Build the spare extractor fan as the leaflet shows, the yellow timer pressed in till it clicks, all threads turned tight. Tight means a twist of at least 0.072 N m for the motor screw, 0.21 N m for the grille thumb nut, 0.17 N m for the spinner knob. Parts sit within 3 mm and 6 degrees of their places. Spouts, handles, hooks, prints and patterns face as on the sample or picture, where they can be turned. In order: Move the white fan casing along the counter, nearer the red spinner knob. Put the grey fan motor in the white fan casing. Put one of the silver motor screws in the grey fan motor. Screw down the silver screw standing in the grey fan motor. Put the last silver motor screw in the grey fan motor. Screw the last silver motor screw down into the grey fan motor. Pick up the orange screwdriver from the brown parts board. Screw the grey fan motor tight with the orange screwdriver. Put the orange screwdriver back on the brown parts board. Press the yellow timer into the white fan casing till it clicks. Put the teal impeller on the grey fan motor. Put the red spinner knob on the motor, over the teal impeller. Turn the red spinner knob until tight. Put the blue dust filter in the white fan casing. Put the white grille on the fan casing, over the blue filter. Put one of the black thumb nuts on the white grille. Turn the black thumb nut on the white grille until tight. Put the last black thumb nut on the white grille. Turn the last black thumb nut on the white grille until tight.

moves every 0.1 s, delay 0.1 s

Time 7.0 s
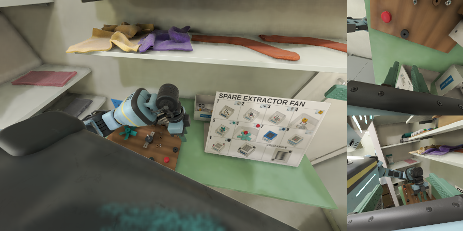C548 R557529273410507543542494590110e627590213 L513611318530595495515500599030e427593317

hold
hold
L504500506500500498496
L508500512499501496500
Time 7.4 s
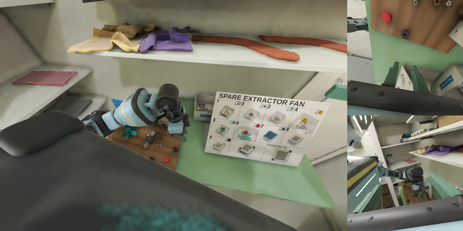C548 R557529273410507543543494590110e627590213 L513611319531595495515500599029e427593317

L515501523498502494500
L521501533498502491500
L524502540498501490500
L523502542497500492500
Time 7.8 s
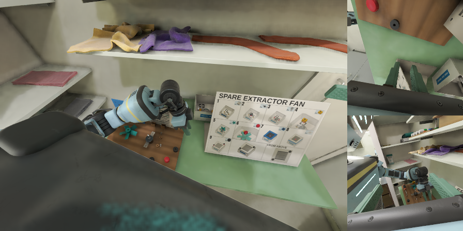C548 R557529273410507543543494590110e627590213 L522612333542590491518501598026e430593318

L522502544497499494500
L522502544498497496500
L523503543500497500500
L525504540501497504500
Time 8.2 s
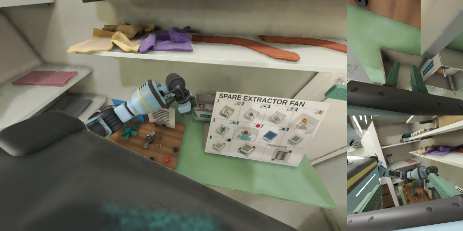C548 R557529273410507543543494590110e627590213 L530612350548587489515504599026e441589322

L527504532503497507500
L528504523504498509500
L528504516505500509500
L526503511505501509500
